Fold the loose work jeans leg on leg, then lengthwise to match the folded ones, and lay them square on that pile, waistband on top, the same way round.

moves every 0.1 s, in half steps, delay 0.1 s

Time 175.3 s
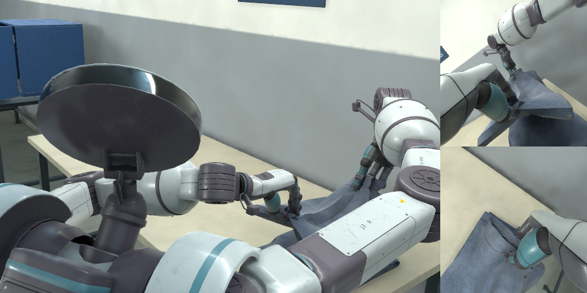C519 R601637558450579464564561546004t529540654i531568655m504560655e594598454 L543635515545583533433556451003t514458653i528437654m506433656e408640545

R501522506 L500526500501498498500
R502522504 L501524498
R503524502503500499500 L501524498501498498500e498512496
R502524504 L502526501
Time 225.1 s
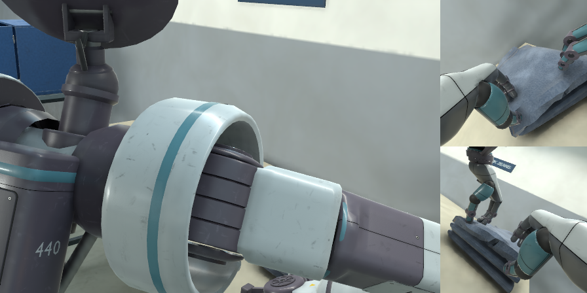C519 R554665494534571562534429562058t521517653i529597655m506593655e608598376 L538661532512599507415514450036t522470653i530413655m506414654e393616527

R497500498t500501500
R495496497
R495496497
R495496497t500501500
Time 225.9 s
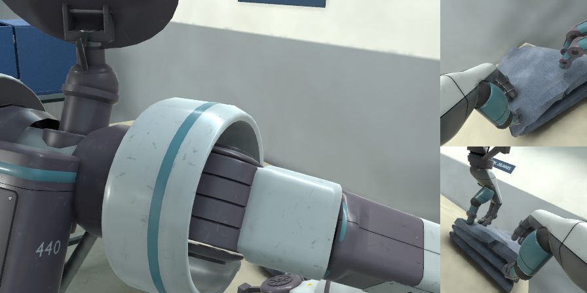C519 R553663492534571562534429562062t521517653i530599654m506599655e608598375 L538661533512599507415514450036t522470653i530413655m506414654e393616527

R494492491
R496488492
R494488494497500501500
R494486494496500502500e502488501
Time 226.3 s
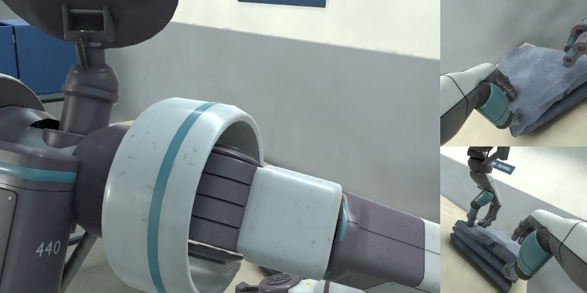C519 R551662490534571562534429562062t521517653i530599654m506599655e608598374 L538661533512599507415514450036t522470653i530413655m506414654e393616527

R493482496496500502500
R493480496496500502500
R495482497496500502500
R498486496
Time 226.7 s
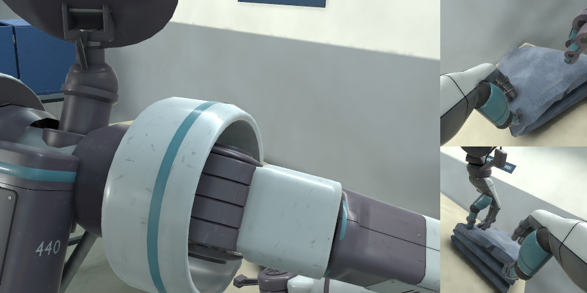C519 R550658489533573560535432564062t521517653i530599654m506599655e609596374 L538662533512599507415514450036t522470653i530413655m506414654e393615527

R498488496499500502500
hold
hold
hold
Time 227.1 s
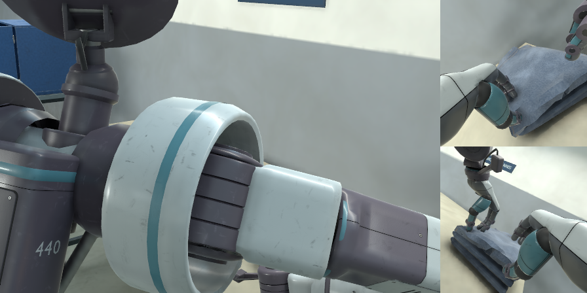C519 R550656489532574559535433565062t521517653i530599654m506599655e609594373 L538661533512599507415514450036t522470653i530413655m506414654e393615527

hold
R503494502496502502500t500498500i500501500m500502500 L500496500
R508488506493502503500t500495500i500505500m500505500 L500490500t499510502i500490502m500490502
R513482509491502503500t500492500i500508500m500508500 L500484500t500528502i500474503m499471503
R516478508488502507500t500490500i500510500m500510500 L500480500t500536500i500462499m500463501
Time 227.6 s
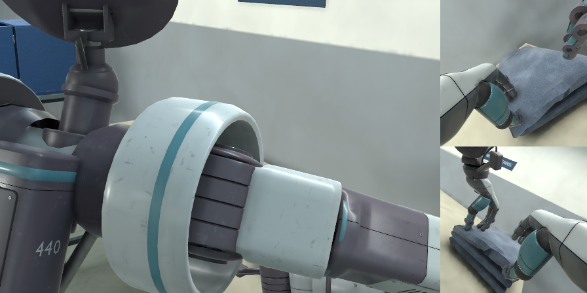C519 R551655489531576557537435567069t521514653i530603654m506603655e610593372 L538660533512599507415514450049t521476655i530406656m506408656e393615527

R518472509487502508500t500489500i500511500m500511500 L498474499t500532496i500473497
R521468509485502509500t500488500i500511500m500511500 L497470501t500519496i500484496m500483497
R522464510485502509500t500489500i500511500m500511500e508458491 L497468501
R522464510483502511500t500489500i500506501m500511500 L496466502499500502500
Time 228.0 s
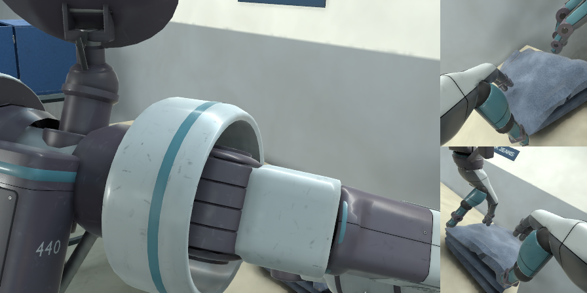C519 R555649491528583548542445572097t521499653i530617655m506616655e611588370 L537655533512599507415514450119t521512652i530372654m506373655e393613528

R523464508483502511500t501490499i500510500m500511500 L496466502499498502500
R524464507482504510500t501492499i500508499m500508500 L495466504499496502500
R523462505483504508500 L495466504498496503500e502476511
R523462505485504509500 L491464506498496503500e502472511
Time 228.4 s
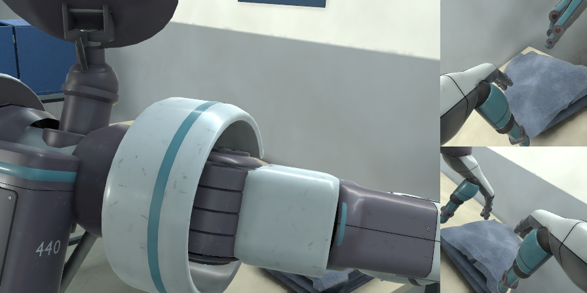C519 R559642492522590537547457577119t522488652i530629654m506629655e612580368 L536648533511599507415513448119t521514652i530370653m506370654e393610529

R523462505486502510500t500499500 L490462508e499474509
R524462504486502510500 L489464509498498503500
R522460503487502508500 L488462511498496503500
R523462501487504508500 L487462513
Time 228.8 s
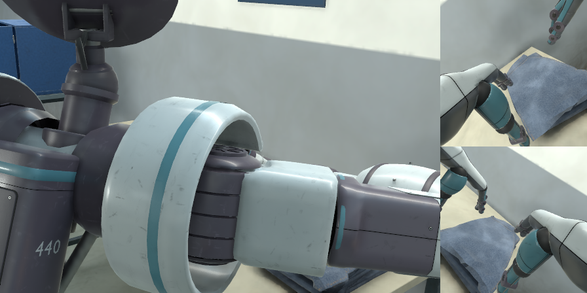C519 R564634493517595527551468580119t522486652i530630654m506630655e613574366 L534640535509599506416511447119t521514652i530370653m506370654e393605531

R524460499487504508500 L484462513499496502500
R526460498486504507500 L483462515498496503500
R526460498486502507500 L483460515498496503500
R526460498487502508500 L482460517e492470509
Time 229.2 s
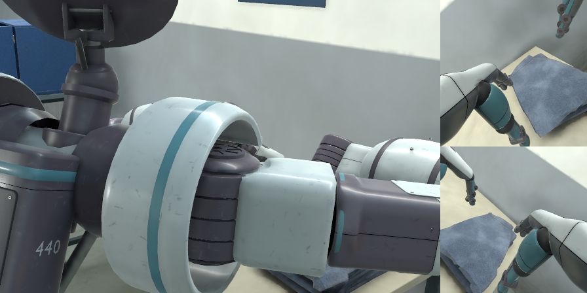C519 R569626492512598517554479581119t522486652i530630654m506630655e613569364 L531632537507600505418509444119t521514652i530370653m506370654e391600533

R524460497487504508500e502474494 L482460517498498503500
R523460494487504508500 L479460517498496503500
R522462495488502507500 L480462516
R519470493488502507500 L483468515499498502500
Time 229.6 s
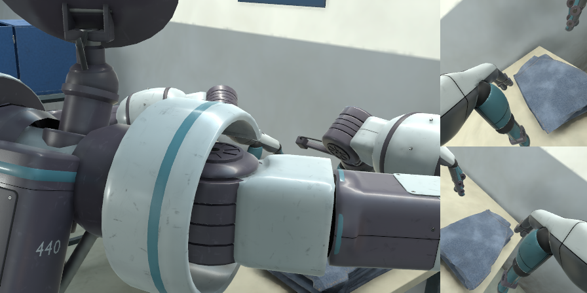C519 R573618491506599509557490582119t522486652i530630654m506630655e613564363 L526624541505600504419506442119t521514652i530370653m506370654e389594534

R515476495492502504500 L487474513499498502500
R511482498495502504500 L491482511
R507490500 L494490506
L499496502
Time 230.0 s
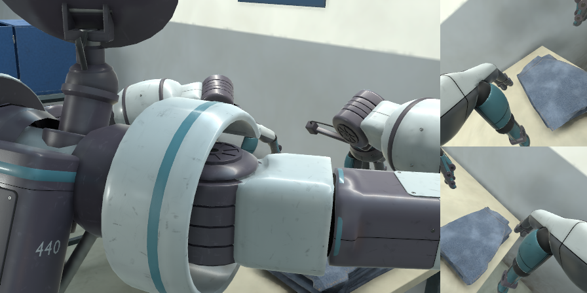C519 R576614490502600503558496581119t522486652i530630654m506630655e613562362 L524619543505600503419506441119t521514652i530370653m506370654e387592535

hold
hold
hold
hold
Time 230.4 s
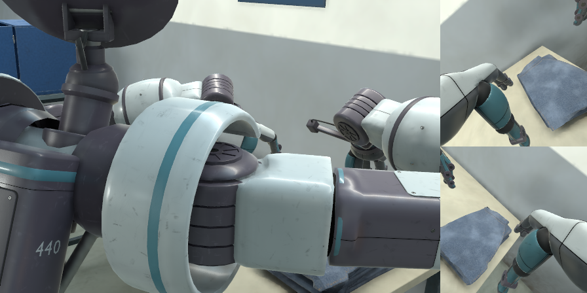C519 R576613490502600503558496581119t522486652i530630654m506630655e613562362 L524619543505600503419506441119t521514652i530370653m506370654e387591535

hold
hold
hold
hold
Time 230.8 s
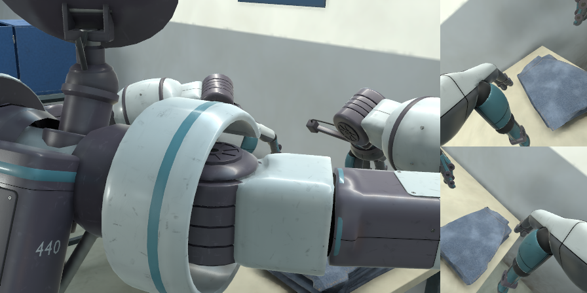C519 R576613490502600503558496581119t522486652i530630654m506630655e613562362 L524619543505600503419506441119t521514652i530370653m506370654e387591535

hold
hold
hold
hold
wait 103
done
